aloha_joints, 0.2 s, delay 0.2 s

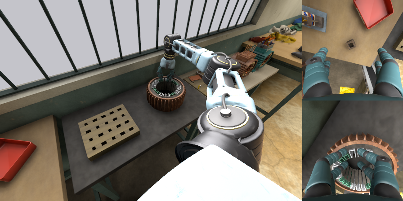R joints 64 74 -60 57 -95 86 -48, 465 -605 125, 8 4 -100, -87 -49 -9, 22, tips 18 -20 131, 19 19 130, -19 20 131, -19 -19 131. L joints 119 52 -108 86 -73 97 -57, 510 295 287, 0 0 -100, 0 -100 0, 112, tips 19 66 131, 19 -66 131, -19 -66 131, -19 66 131. Torso joints 652. Base. Head -49 46. Camera 105 -61 593, 45 -52 -72, -75 -66 0
[2.076, 0.906, -1.877, 1.508, -1.272, 1.688, -0.999, 1.00, 0.019, 0.066, 0.131, 0.019, -0.066, 0.131, -0.019, -0.066, 0.131, -0.019, 0.066, 0.131, 1.119, 1.288, -1.053, 1.002, -1.653, 1.508, -0.830, 0.20, 0.018, -0.020, 0.131, 0.019, 0.019, 0.130, -0.019, 0.020, 0.131, -0.019, -0.019, 0.131, 0.652, 0.000, 0.000, 0.000, -0.853, 0.808]

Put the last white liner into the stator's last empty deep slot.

[2.077, 0.908, -1.877, 1.509, -1.272, 1.689, -0.998, 1.00, 0.019, 0.066, 0.131, 0.019, -0.066, 0.131, -0.019, -0.066, 0.131, -0.019, 0.066, 0.131, 1.177, 1.278, -1.046, 1.002, -1.693, 1.588, -0.819, 0.88, 0.018, -0.056, 0.131, 0.019, 0.069, 0.126, -0.019, 0.056, 0.131, -0.019, -0.056, 0.131, 0.652, 0.000, 0.000, 0.000, -0.851, 0.807]
